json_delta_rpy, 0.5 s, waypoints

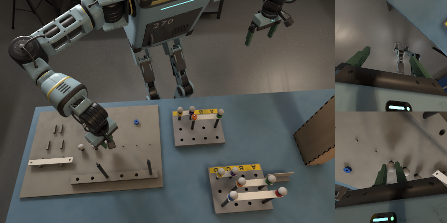R 425 -451 56, -1 0 -100, 41 -91 -1, 23. L 332 300 229, 0 0 -100, 0 -100 0, 110. Base. Camera 881 -406 923, -47 23 -85, 44 90 0

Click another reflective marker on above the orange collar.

{"right": {"position": {"x": 39.0, "y": 165.5, "z": 83.7}, "rotation": {"roll": -0.1, "pitch": 0.1, "yaw": -0.5}, "grip": 0.00}, "left": {"position": {"x": -0.1, "y": 0.2, "z": -0.1}}, "base": {"forward": 0.0, "left": 0.2, "turn_left": 0.0}}
